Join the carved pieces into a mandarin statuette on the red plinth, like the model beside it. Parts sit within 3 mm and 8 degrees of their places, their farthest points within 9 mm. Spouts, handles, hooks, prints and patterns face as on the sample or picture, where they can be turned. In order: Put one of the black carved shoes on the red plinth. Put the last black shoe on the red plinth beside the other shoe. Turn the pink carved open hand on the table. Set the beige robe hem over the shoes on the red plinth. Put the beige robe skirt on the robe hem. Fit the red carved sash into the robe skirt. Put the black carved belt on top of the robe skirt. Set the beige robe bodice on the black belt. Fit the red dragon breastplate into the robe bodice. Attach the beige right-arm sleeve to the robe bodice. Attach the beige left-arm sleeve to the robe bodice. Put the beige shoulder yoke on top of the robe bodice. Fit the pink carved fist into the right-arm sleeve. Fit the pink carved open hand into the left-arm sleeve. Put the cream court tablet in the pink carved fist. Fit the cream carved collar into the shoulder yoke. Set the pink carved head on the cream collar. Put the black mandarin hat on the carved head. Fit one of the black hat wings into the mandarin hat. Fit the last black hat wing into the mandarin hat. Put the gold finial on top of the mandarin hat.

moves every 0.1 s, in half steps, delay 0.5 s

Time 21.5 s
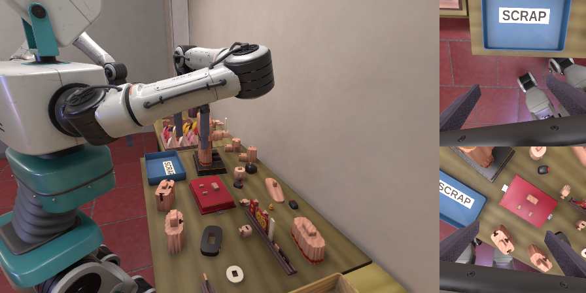C524 R484573426500600500566500425128e520509363 L414588467500600500548500412128e352480488

B512499431
B511499437
B510499443
B509500450
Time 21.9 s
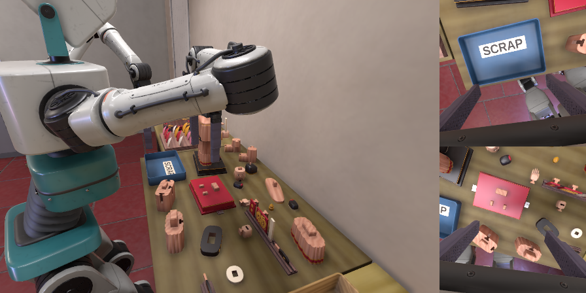C524 R495573406500600500546500411128e515509337 L438588463500600500526500403128e382480499

B507500459
R499500502 B505500469
B504500478
L499500502 B502500488
